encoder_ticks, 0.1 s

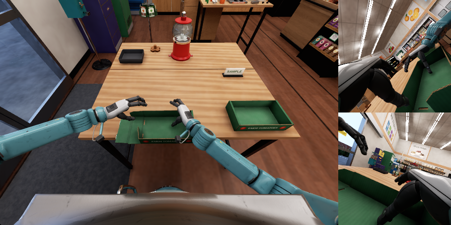R joints 15 22 -47 103 -28 -30 77, 489 -19 908, 47 49 -74, 84 3 55, 96, tips 15 -12 123, 21 106 124, 4 107 125. L joints 41 61 -68 105 -3 14 58, 459 142 967, 36 -56 -75, -40 63 -67, 79, tips 15 0 125, 21 -94 126, 4 -94 125. Torso joints 376. Base. Head 0 54. Camera 118 0 1423, 59 0 -81, 0 -100 0
2221,2293,1513,3214,1732,1711,2924,96,15,-12,123,21,106,124,4,107,125,2510,2737,1273,3243,2016,2208,2707,79,15,0,125,21,-94,126,4,-94,125,376,0,0,2048,2048,2661

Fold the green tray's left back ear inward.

2200,2277,1529,3190,1689,1741,2936,96,9,-28,115,21,106,124,4,107,125,2607,2685,1222,3136,2010,2230,2759,79,15,0,125,21,-95,125,4,-94,125,376,0,0,2048,2048,2661
